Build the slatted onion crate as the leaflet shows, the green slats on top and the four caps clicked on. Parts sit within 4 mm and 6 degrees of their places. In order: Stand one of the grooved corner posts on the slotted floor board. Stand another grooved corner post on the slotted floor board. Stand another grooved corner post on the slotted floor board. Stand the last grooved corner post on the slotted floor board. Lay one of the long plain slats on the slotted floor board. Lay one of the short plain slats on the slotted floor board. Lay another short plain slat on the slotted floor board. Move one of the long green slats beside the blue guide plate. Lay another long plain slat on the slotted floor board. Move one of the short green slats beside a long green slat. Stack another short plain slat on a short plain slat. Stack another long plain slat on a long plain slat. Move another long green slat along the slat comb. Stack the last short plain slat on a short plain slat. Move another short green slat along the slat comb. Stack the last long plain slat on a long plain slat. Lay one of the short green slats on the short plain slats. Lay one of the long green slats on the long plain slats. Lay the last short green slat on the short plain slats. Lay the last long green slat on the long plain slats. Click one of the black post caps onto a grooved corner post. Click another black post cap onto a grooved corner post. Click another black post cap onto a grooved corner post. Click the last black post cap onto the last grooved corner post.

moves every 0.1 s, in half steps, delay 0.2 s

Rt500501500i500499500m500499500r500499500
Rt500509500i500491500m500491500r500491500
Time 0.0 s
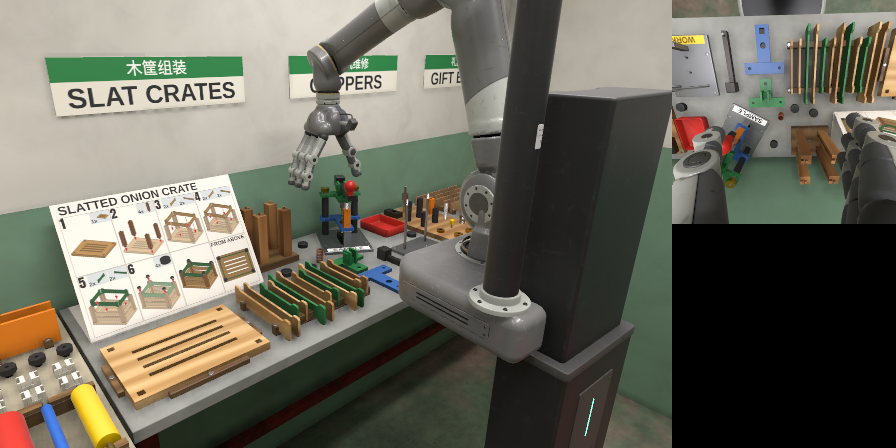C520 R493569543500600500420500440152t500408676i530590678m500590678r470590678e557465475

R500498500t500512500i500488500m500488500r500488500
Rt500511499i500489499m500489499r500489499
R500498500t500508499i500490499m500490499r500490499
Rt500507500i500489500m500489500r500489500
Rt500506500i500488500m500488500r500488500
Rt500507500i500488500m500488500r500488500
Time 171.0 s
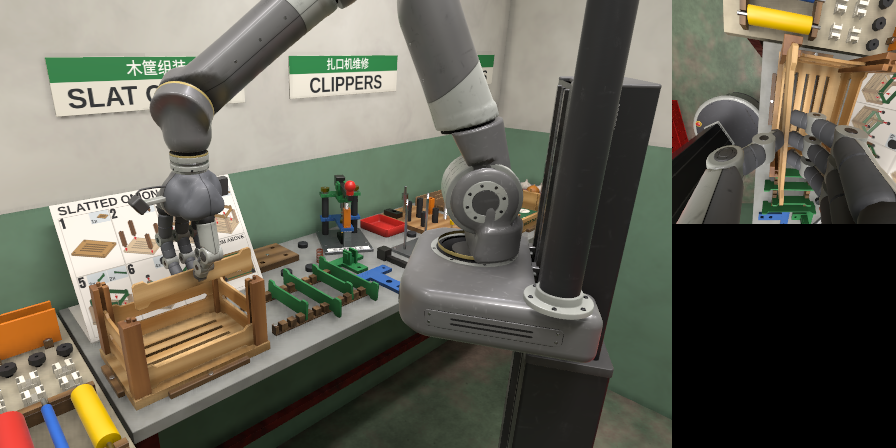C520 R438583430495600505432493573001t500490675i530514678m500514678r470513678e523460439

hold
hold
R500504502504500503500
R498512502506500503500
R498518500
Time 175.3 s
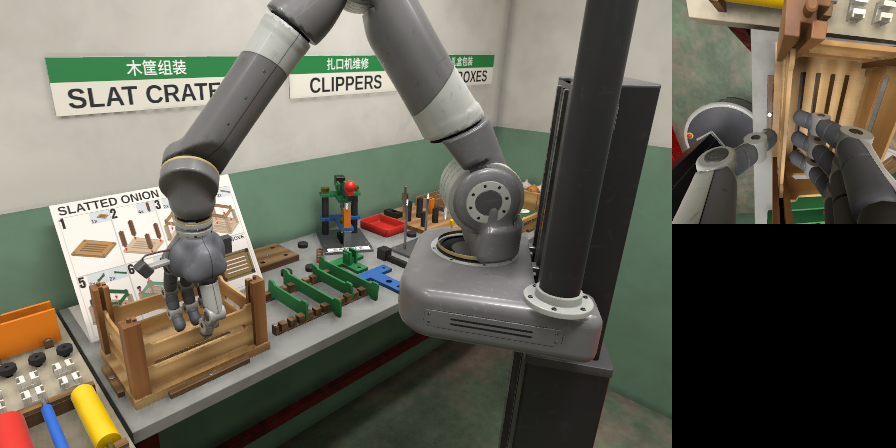C520 R438606431494600507432490573017t500479676i530520678m500520678r470519678e511465439

R513456583500448498500t500505498i500497499m500498499r500497499
R515468582498448498500t500500501i500498501m500498501r500499501
R519480568498454498500t500503499i500498499m500498499r500499499
R520492552500464500500t500508498i500496499m500496499r500496499
R520498538500474500500t500499501i500499500m500499500r500499500
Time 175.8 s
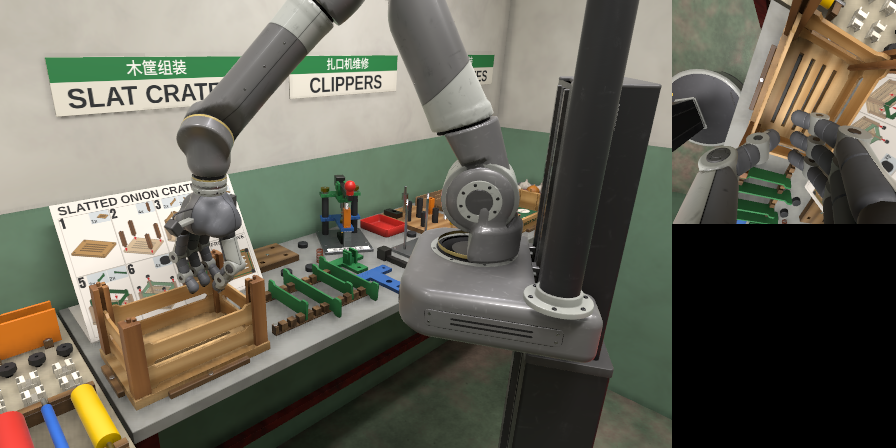C520 R441594450492600504408491539011t500483675i530517678m500517678r470517678e522461449

R526506541500472498500r500501501
R539518555500458498500t500495502m500501501
R551532569500446498500
R562544577500438498500
R566552578500434498500
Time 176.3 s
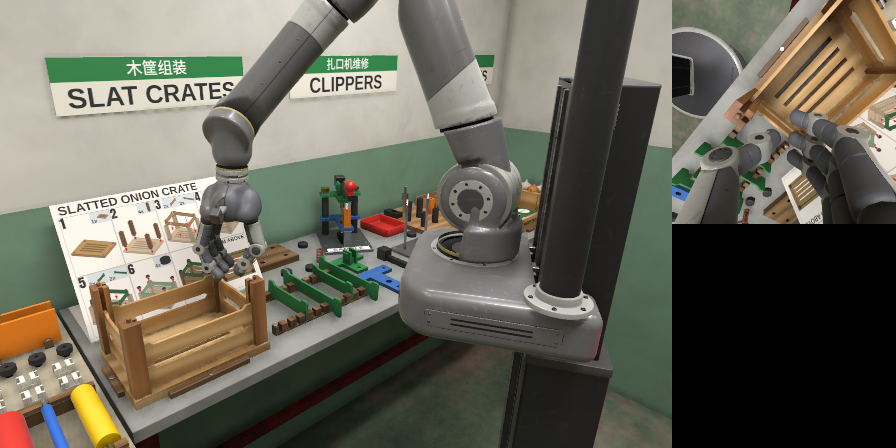C520 R449596464492600501400492504010t500483676i530516678m500516678r470516678e527460455

R566554578500434498500
R561550571500438500500
R556548564500444500500
R541542547502458498500
R520536524502478498500
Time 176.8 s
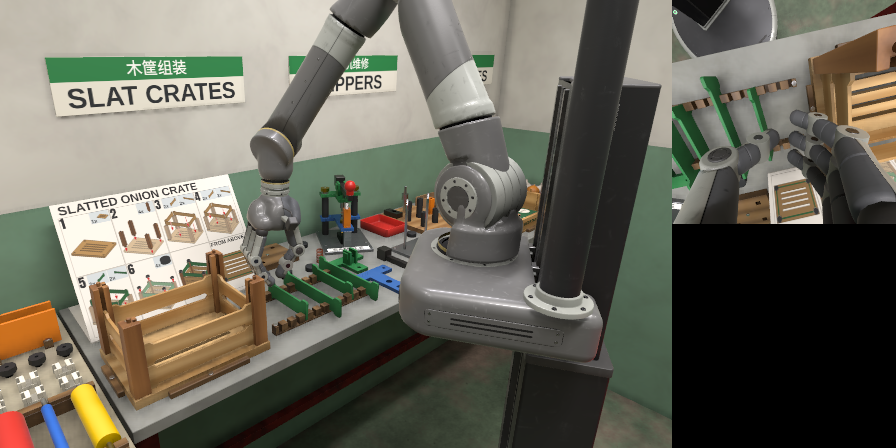C520 R467610485494600496416492447011t500482676i530516678m500516678r470517678e529464471

R507526507
hold
hold
hold
hold
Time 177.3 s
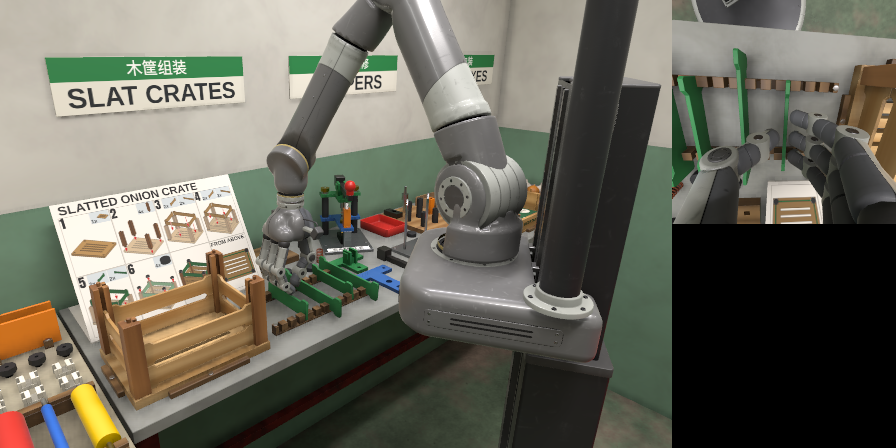C520 R471617490495600496425493435011t500482676i530516678m500516678r470517678e528467476

R498514500
R498528500500498502500
R498530500
R500526500500500500500
R500524500
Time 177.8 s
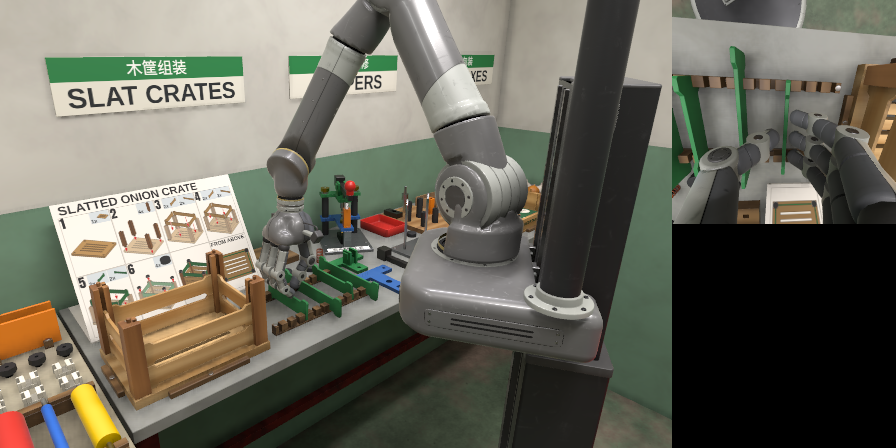C520 R471621490494600496425493434011t500482676i530516678m500516678r470517678e525469478

R498520500
R500512500
hold
hold
Rt500504500m500496500r500496500
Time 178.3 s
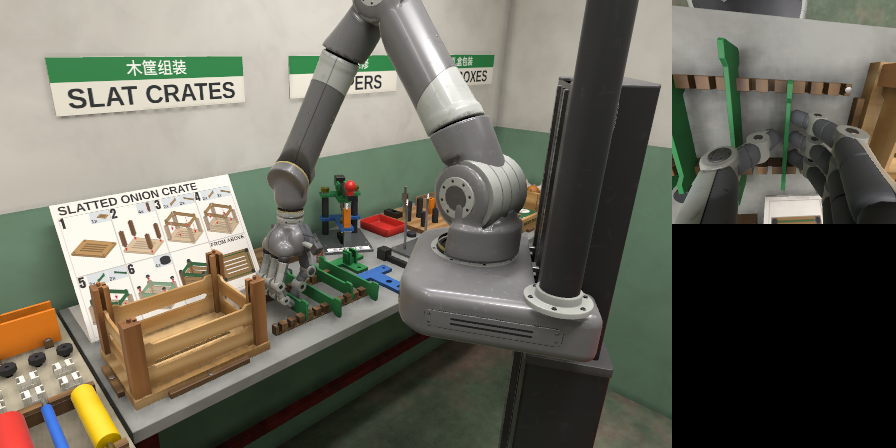C520 R471626489495600495425493434011t500482676i530516678m500516678r470517678e521471480

Rt500505500m500495500r500495500
Rt500505500m500499500r500495500
Rt500505500m500501500r500501500
Rt500505500
Rt500501499i500499499m500498499r500497499
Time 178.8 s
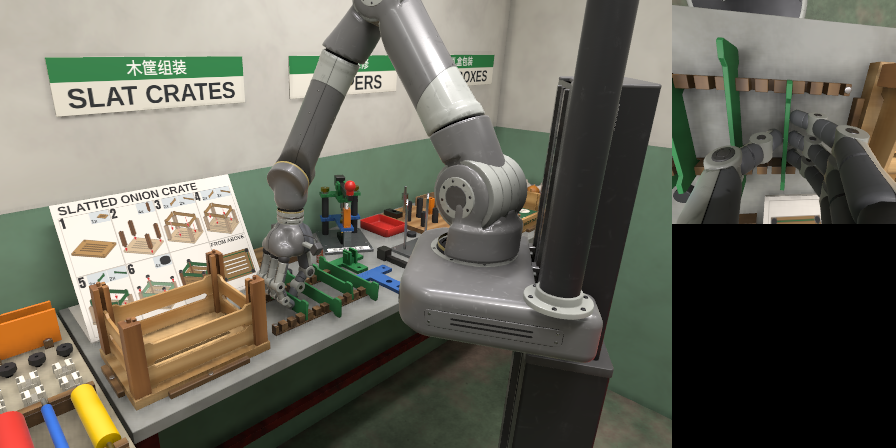C520 R471626489495600496425493434005t500487676i530516678m500515678r470514679e522471480

Rt500505497i500496499m500494498r500493498
Rt500510495i500493498m500491497r500490497
Rt500512494i500492498m500491497r500490497
hold
hold
R500486500
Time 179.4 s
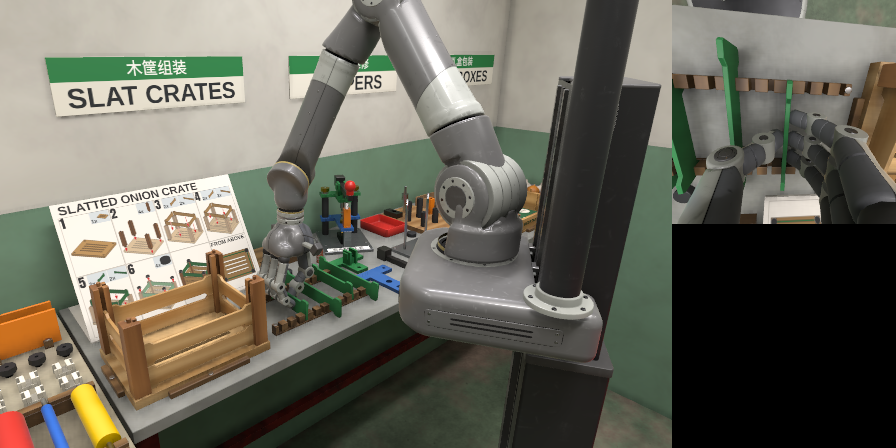C520 R471626489495600496425493434001t500489675i530514678m500514678r470513678e521471480

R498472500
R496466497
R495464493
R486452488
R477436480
